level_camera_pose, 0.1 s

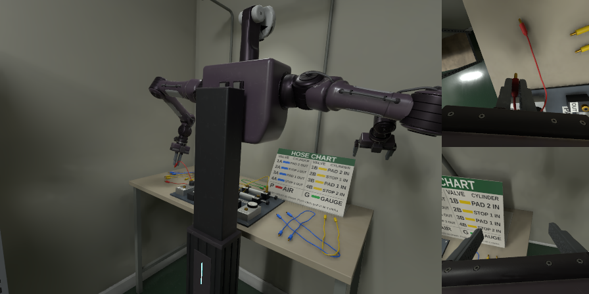R 658 169 954, 29 71 65, 91 0 -41, 110. L -263 339 1347, -22 96 -15, 83 27 49, 11. Base. Camera 1339, 1 16 99, 100 -4 0
R664542489529571565591500459110 L434585587478596485583527549011 B500500500

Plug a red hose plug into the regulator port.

R665542489529571565591500459110 L441584575488594467592523532000
